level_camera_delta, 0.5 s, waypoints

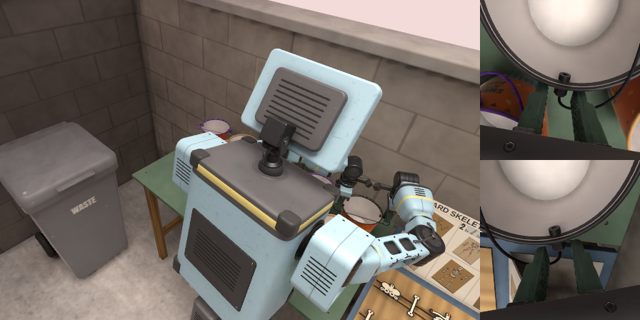R 675 956 808, 2 100 -1, 34 0 94, 25. L 488 956 878, 0 100 -2, -35 -2 -94, 26. Base. Camera 1081, 3 64 77, 100 -5 0

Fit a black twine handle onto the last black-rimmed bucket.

R502486500500501501501 L498486500501500500499 B499500500
